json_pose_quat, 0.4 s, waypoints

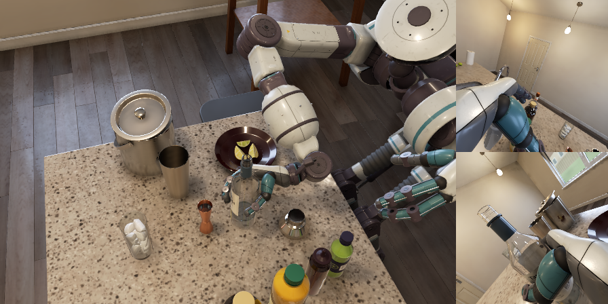R 757 215 126, 80 53 -28, 55 -84 0, 55, tips 21 17 152, 30 93 154, 6 92 153. L 521 457 448, 64 -50 -58, -68 -72 -12, 119, tips 21 13 152, 30 -130 154, 6 -130 154. Camera 975 824 1107, -19 -62 -76, -96 29 1
{"right": {"position": [0.757, 0.215, 0.126], "rotation": [0.171, -0.766, -0.230, -0.576], "gripper": 0.055, "thumb": [0.021, 0.017, 0.152], "index": [0.030, 0.093, 0.154], "middle": [0.006, 0.092, 0.153]}, "left": {"position": [0.521, 0.457, 0.448], "rotation": [0.116, 0.816, -0.355, 0.442], "gripper": 0.119, "thumb": [0.021, 0.013, 0.152], "index": [0.030, -0.130, 0.154], "middle": [0.006, -0.130, 0.154]}}

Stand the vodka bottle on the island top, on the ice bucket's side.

{"right": {"position": [0.758, 0.216, 0.126], "rotation": [0.171, -0.766, -0.230, -0.575], "gripper": 0.094, "thumb": [0.021, -0.002, 0.153], "index": [0.030, 0.115, 0.154], "middle": [0.006, 0.115, 0.154]}}
